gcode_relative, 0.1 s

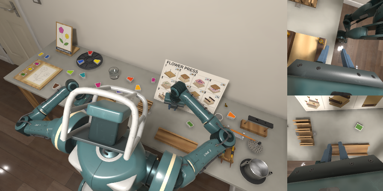R 471 -120 184, 14 3 -99, 20 -98 0, 22. L 281 319 110, -1 -49 -87, -100 0 1, 40. Base. Camera -157 -187 1046, 58 23 -78, 42 -90 4

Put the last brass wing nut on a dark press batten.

M100 (base) 13.7 -15.9 0.0
